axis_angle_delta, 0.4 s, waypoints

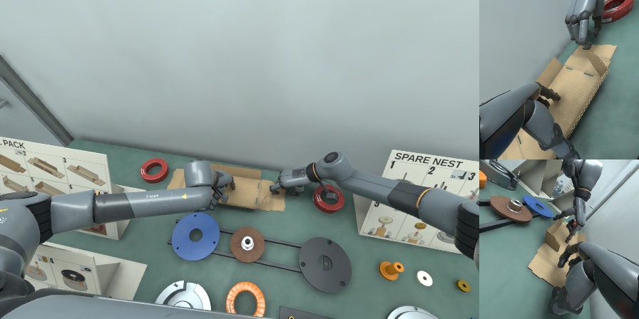R 525 -112 21, 1 14 -99, 4 99 14, 22, tips 17 19 108, 26 73 109, 6 44 75, -13 40 67. L 489 109 25, -16 8 -98, -89 43 18, 70, tips 17 13 122, 29 -104 124, 6 -44 75, -13 -40 67. Base. Head 6 52. Camera 121 8 718, 61 6 -79, 10 -99 0

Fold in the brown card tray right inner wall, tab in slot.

right position: 0.2 -0.1 -0.2; rotation: 0.11 0.99 -0.02 0.2; gripper: 2.3; thumb: 0.0 0.0 0.0; index: 0.0 0.0 0.0; middle: 0.0 0.0 0.0; ring: 0.0 0.0 0.0
left position: -0.3 0.2 -1.3; rotation: 0.52 0.85 -0.07 1.6; gripper: 7.1; thumb: 0.0 0.0 -0.1; index: 0.0 -0.1 0.0; middle: 0.0 0.0 0.0; ring: 0.0 0.0 0.0
base: 0.0 0.0 0.0
head: -0.1 -0.1
